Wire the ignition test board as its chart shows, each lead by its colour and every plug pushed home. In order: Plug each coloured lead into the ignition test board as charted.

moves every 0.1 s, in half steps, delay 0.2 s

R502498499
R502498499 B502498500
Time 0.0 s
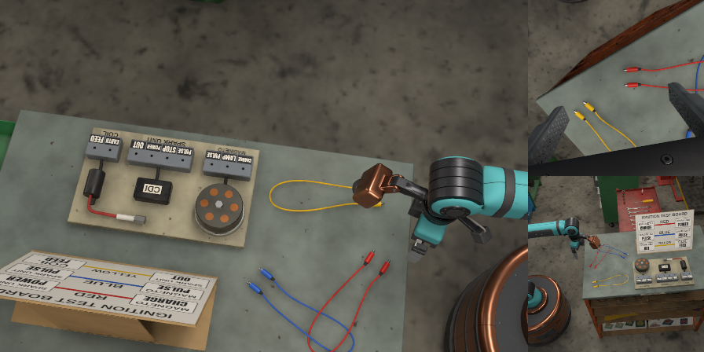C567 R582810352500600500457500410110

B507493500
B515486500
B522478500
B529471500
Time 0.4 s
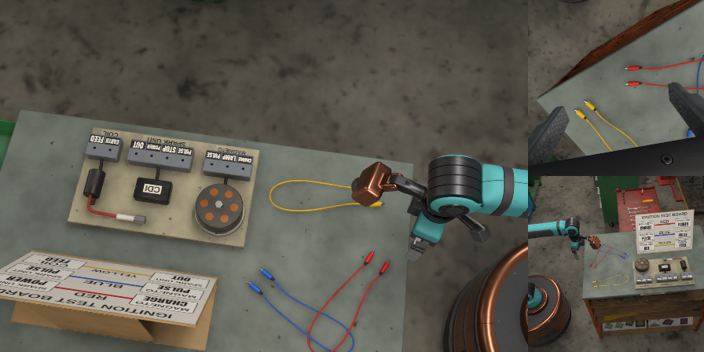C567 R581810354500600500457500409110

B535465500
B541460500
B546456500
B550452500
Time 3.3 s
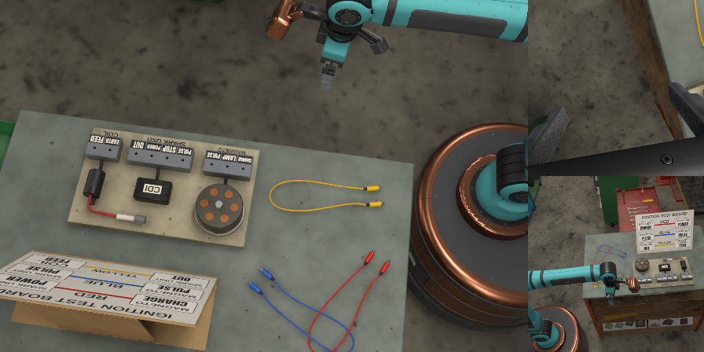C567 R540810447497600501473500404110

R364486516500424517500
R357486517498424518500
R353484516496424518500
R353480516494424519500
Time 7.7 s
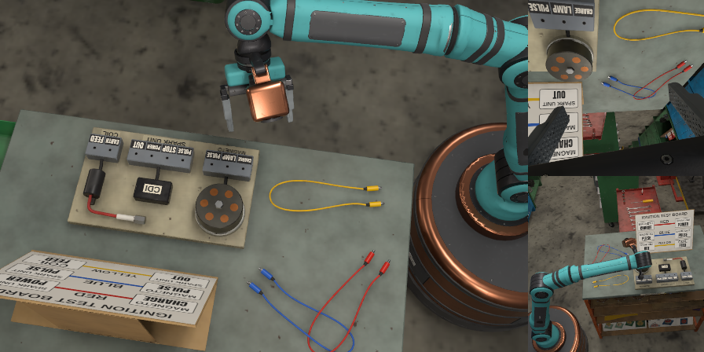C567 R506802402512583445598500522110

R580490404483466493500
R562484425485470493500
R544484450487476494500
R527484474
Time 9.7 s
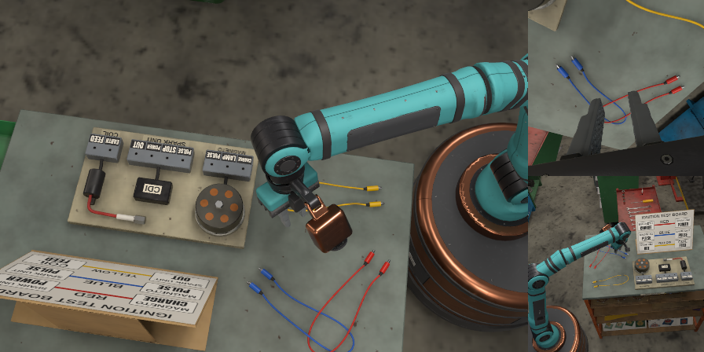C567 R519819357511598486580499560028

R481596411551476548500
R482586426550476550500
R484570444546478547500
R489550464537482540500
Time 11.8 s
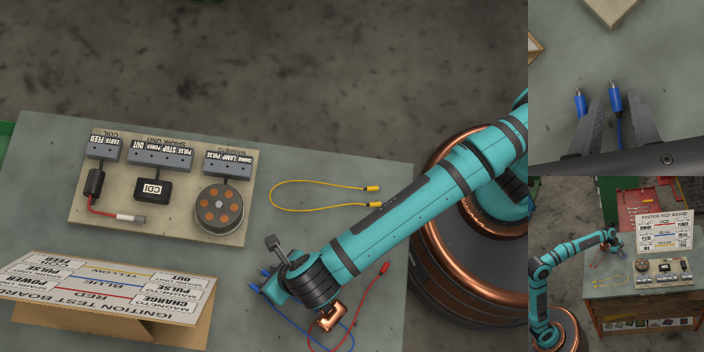C567 R508858343466590528564500577028

hold
hold
R503496501501500502472
hold
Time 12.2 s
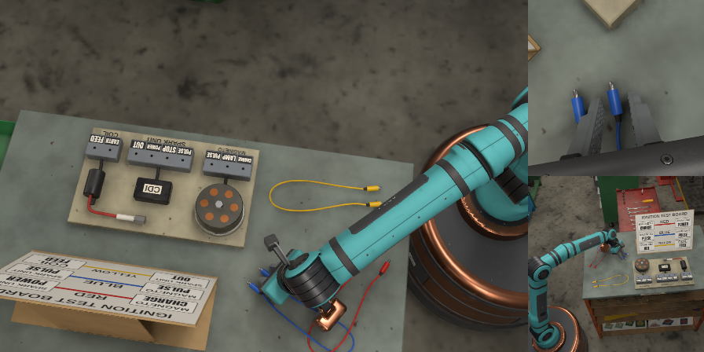C567 R508859344466590527563500577028

hold
R502496499500500500500
hold
hold
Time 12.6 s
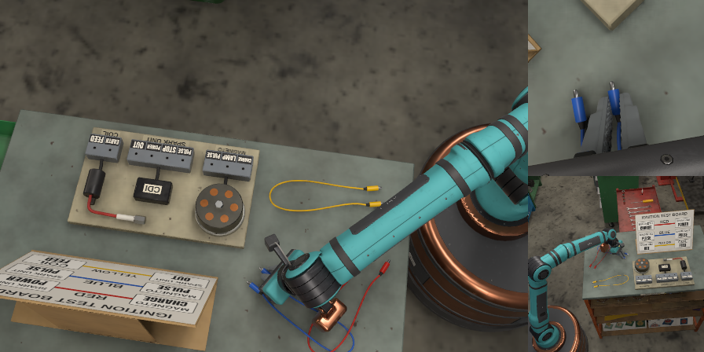C567 R508859344466590527563501577011

hold
R506488506499504498500
R513476512496508495500
R529460528487520488500
R545446543480530479500
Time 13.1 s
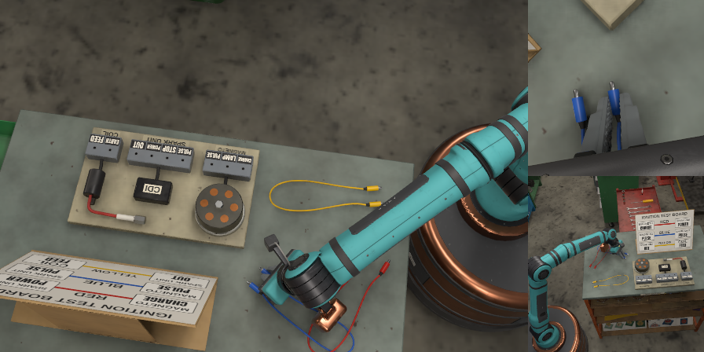C567 R508859344466590528564500577011

R563440565471542472500
R577438581463550468500
R585442597460556470500
R589446608456558471500
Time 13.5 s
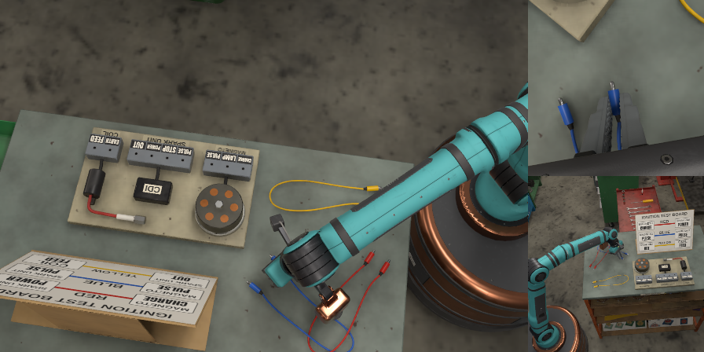C567 R514852350479595522575501566011

R586450616453558474500
R577452621451558477500
R559456624449558482500
R537458623448558485500
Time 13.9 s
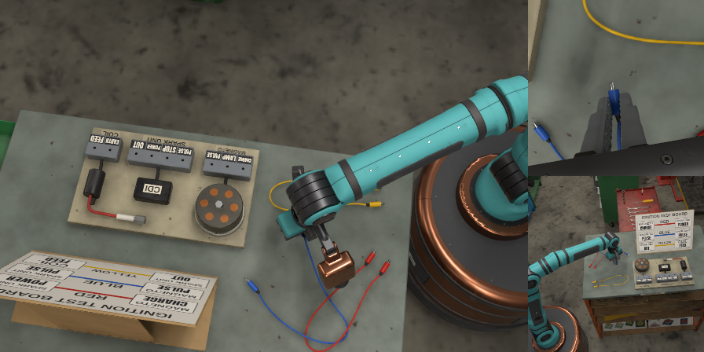C567 R527844366498600502591501541011

R507462616445560490500
R479466607445560494500
R444470594445560500500
R415474583446560504500
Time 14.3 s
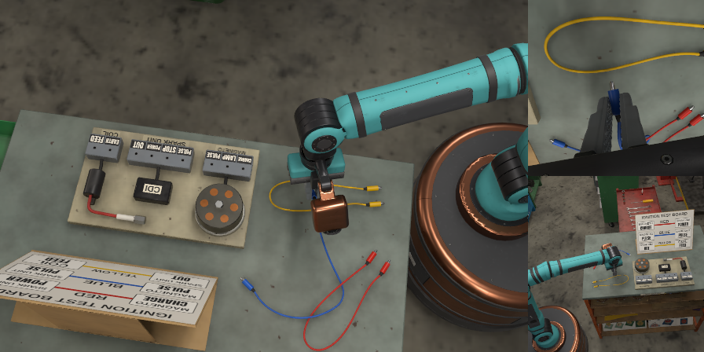C567 R532838384502597474599500510011

R384478569446560509500
R364484559447560512500
R348490545447560519500
R341494537449560522500
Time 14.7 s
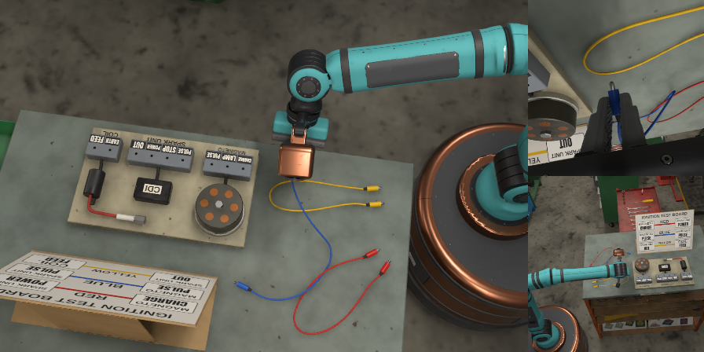C567 R519835397489585449598500479011

R342500526450562526500
R349504522453562529500
R367512515458558532500
R390516513465552532500
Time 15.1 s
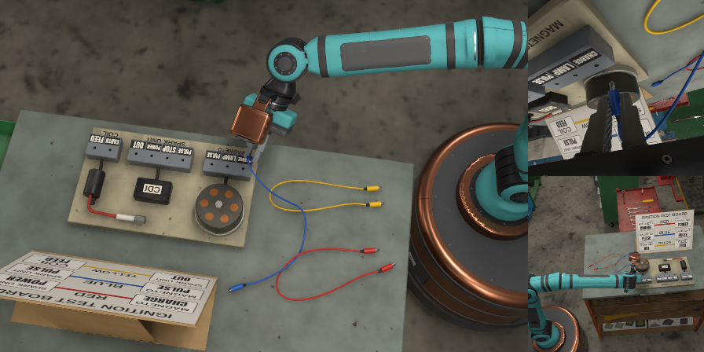C567 R492834402459564435585499447011

R423520510473542526500
R450518507483530519500
R475512502491518512500
hold
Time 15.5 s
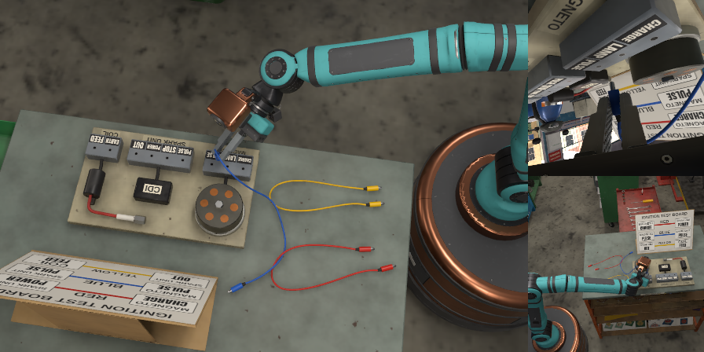C567 R478837404438547438571500429011

hold
hold
hold
R500506500
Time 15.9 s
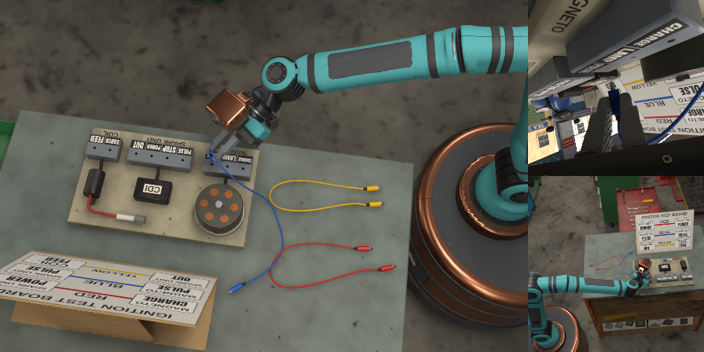C567 R476838404433544440567500425011

R498512501
R498518501
R501516502498500501500
R503514501
R503514501
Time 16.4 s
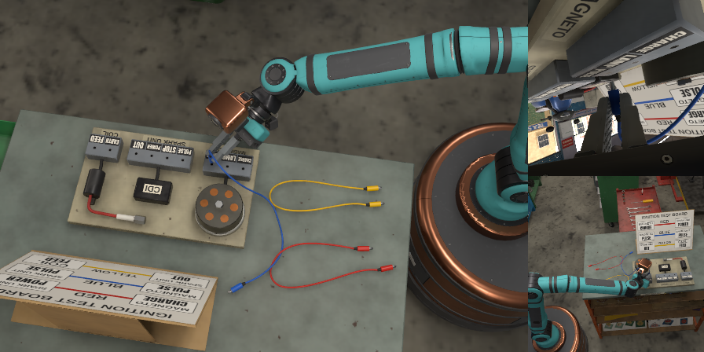C567 R475840404433544440567500425011

R503518501
R503520501
R503522501
R503524501501500497500
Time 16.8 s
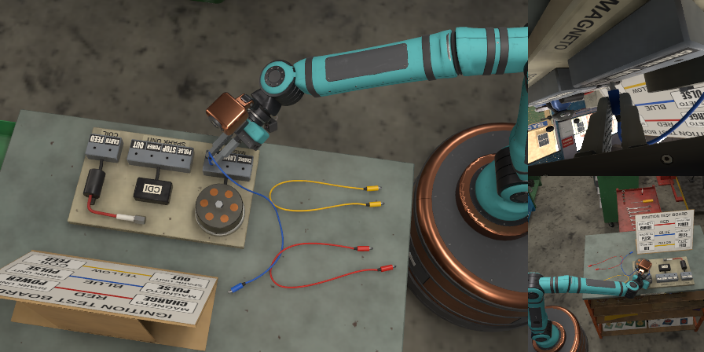C567 R475843404433543440567500425011

R503522501
R503516501
R503506501
R503500501
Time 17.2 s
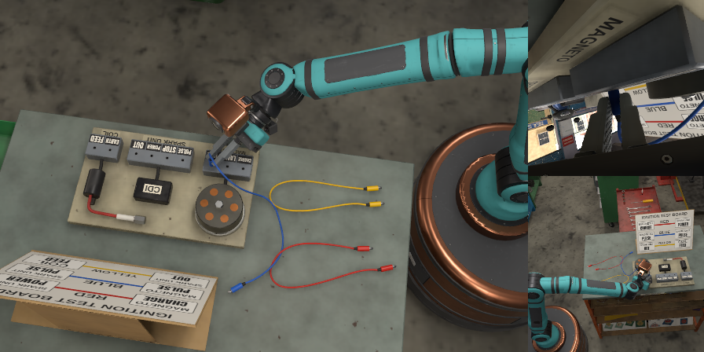C567 R475844404432542439567500425011

R503498501
R503496501
hold
hold
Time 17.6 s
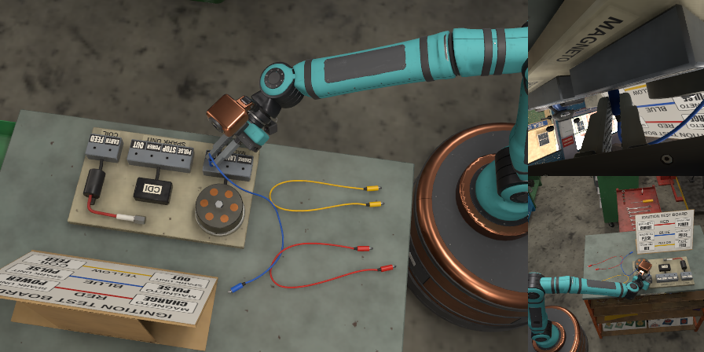C567 R475844404433542440567500425011

hold
R503496501500500500510
hold
hold
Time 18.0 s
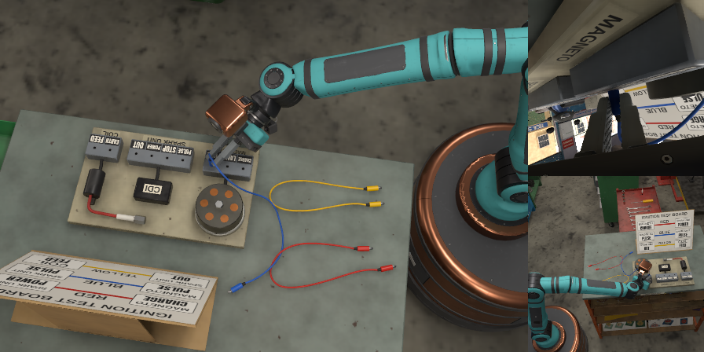C567 R475844404433543440567499425011

hold
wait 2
R511488507502502499500
R522478515503502497500
R546456528506506494500
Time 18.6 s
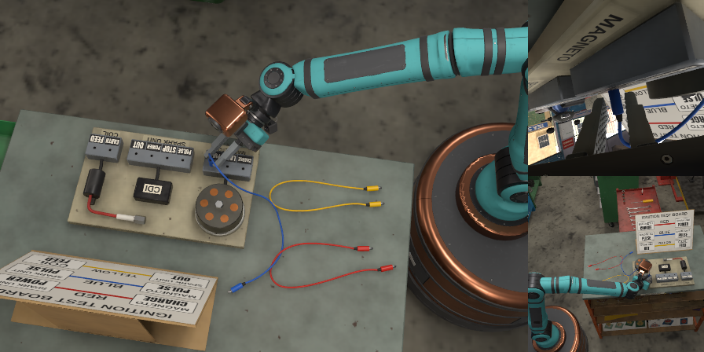C567 R475844404433543440567499425021

R567438540511510488508
R589422543518516479500
R608414540523520470500
R619414526529526462500
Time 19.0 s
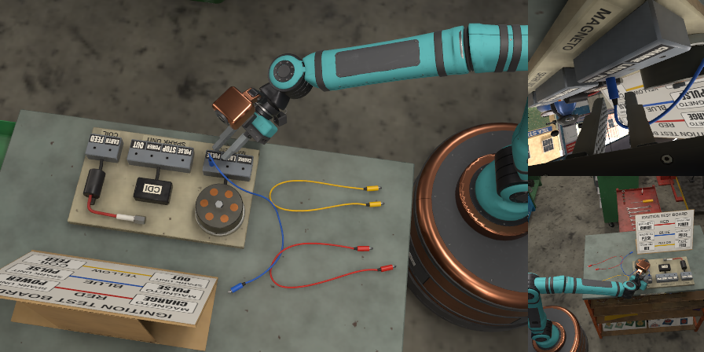C567 R483837409433550445564499423029

R626418508531528457500
R631426486531532451500
R632436466531534449500
R631448445529536445500
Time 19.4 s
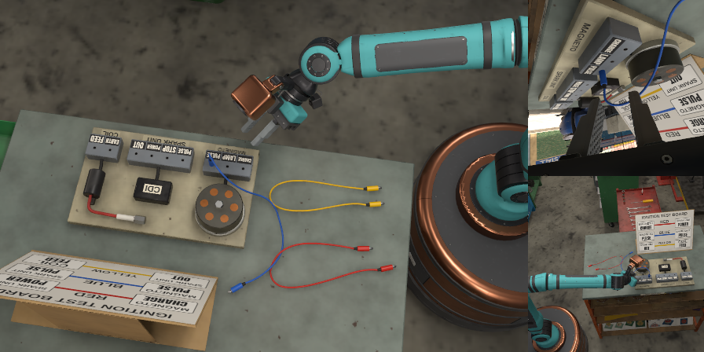C567 R502825411440570461553499415029

R629458427527536446500
R623472410524534443500
R618484397522534443500
R613500388519534440500
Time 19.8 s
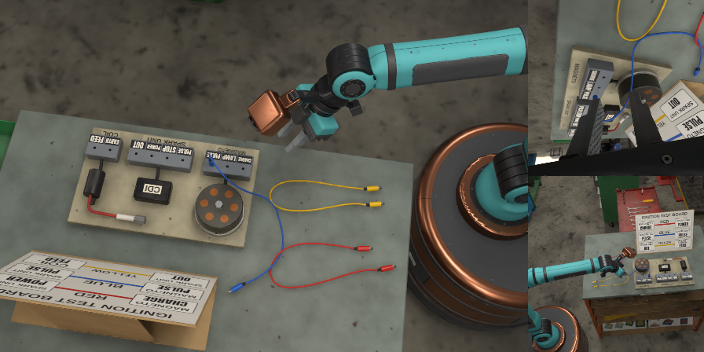C567 R521818401457589482536499407029

R608514379517534439500
R602530375513534436500
R598546374510534433500
R589562379507536430500
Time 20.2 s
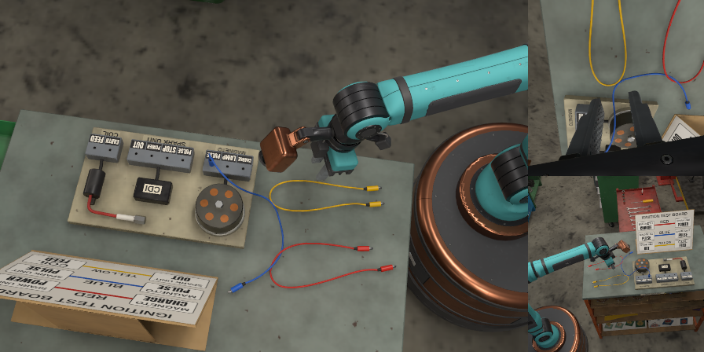C567 R535819387480598495521499402029

R581578387504536428500
R568590404501536430500
R555594421497532433500
R538582446496526446500
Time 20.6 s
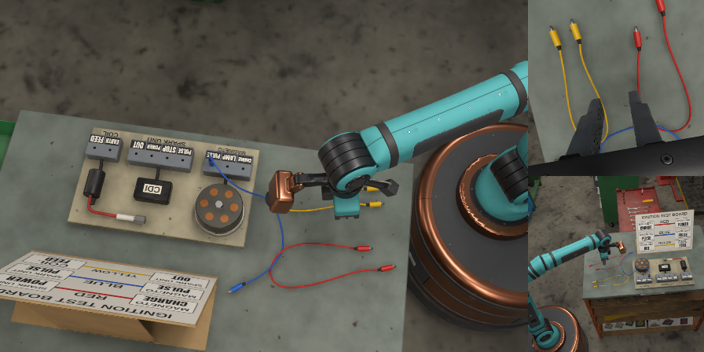C567 R548828369514599500501500400029

R526562465496520459500
R517538481
R510518492497506486500
R505506496
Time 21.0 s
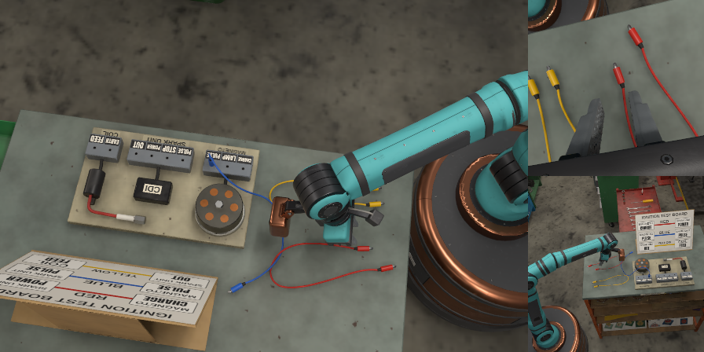C567 R553841360541591495486500401029

hold
hold
hold
R503498501500494500500
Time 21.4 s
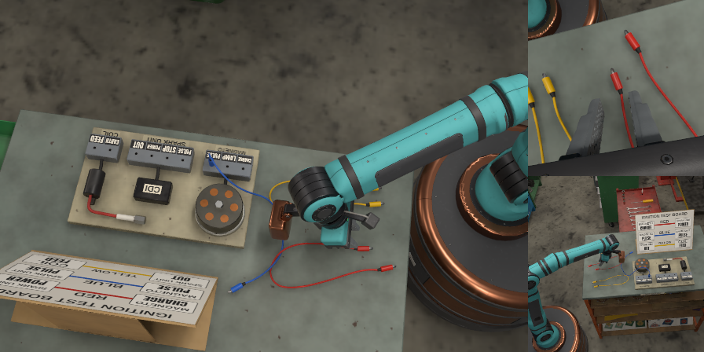C567 R554842360543590493485500401029

R503496503500484500500
R506496504499468498500
R506496504499452498500
R506496506499438498500
R505494507501428497500
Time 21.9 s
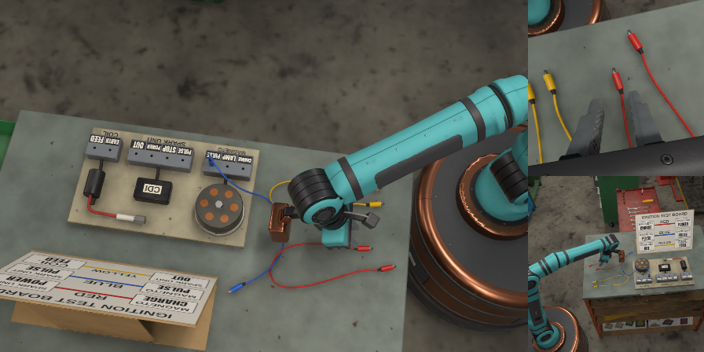C567 R554842360544590496492500400029

R505492509501424497500
R505490509503422497500
R503490509502422495500
R503488508503420497500
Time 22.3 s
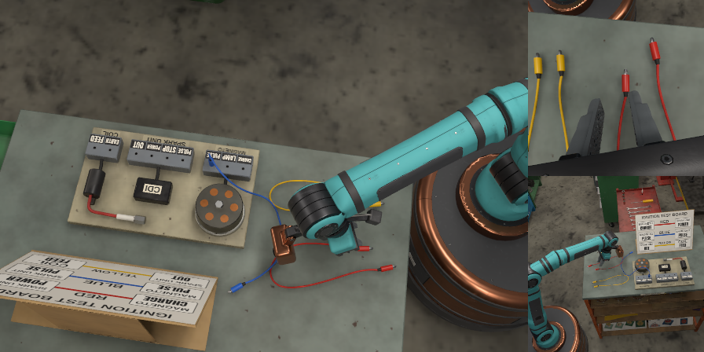C567 R554842361544589511526500403029

R503488508503420497500
R502488506503420497500
R502488506503420497500
R499488504504422499500
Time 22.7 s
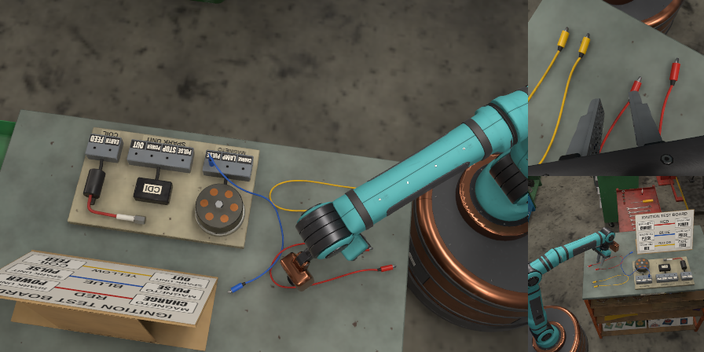C567 R554840362535588532567500426029

R499486504504422499500
R499486503504422501500
R499486503504420499500
R498488501504420501500
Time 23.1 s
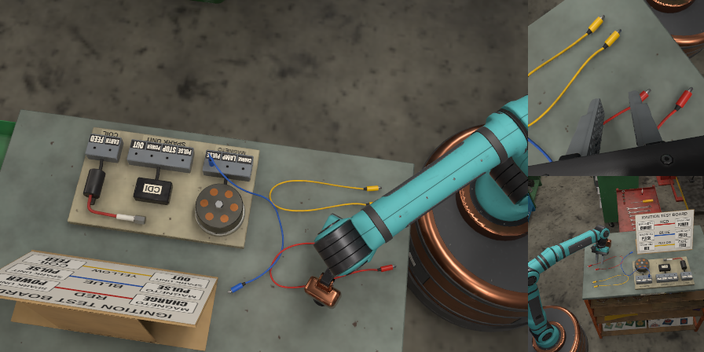C567 R554839363522587543589500454029

R496488501504420501500
R496488499504420501500
R496488499504422501500
R497488497503422501500
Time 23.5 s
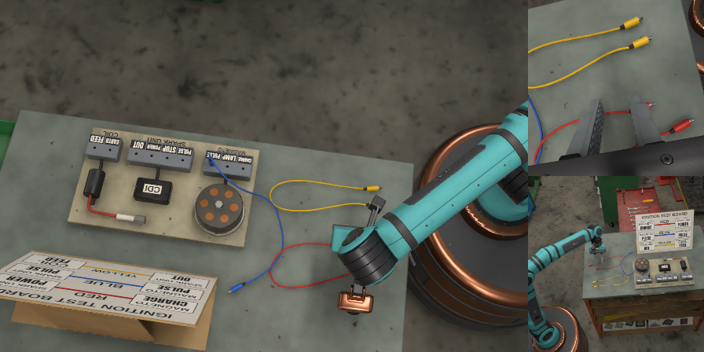C567 R554838363503586551600500495029

R497490497503422503500
R496492495503420503500
R496492495503420503500
R497494492503420503500
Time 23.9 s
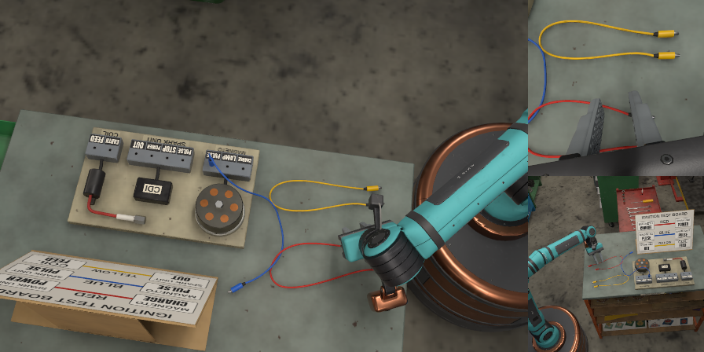C567 R553836362482585549594500535029

R499494492501420504500
R499498492502420506500
R499500492502420506500
R499500490502422506500
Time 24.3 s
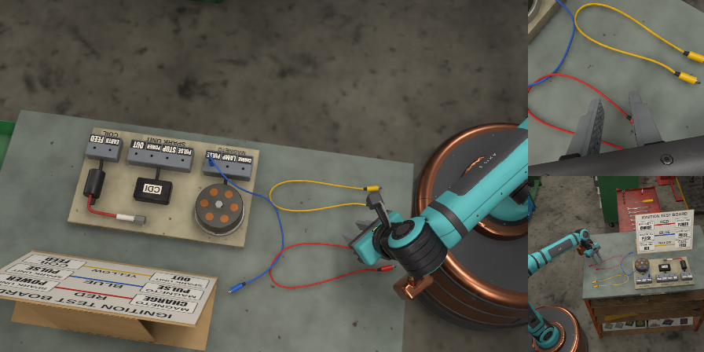C567 R552836361462584539571500570029

R499502490501424504500
R499502490501430504500
R499502492499444504500
R501500496499460503500
